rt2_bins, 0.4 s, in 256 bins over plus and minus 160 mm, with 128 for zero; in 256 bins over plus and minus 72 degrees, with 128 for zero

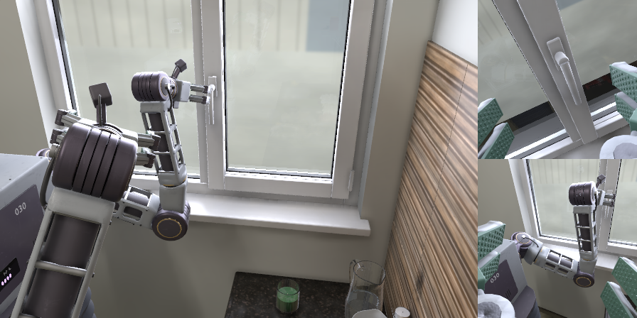R 400 -53 833, -40 89 -23, 88 30 -36, 112. L 378 506 750, 14 94 -31, 98 -17 -6, 112. Camera 709 -621 1077, -14 89 -43, 99 16 0

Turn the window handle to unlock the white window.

0 128 128 128 128 128 128 0 132 132 124 125 124 124 0
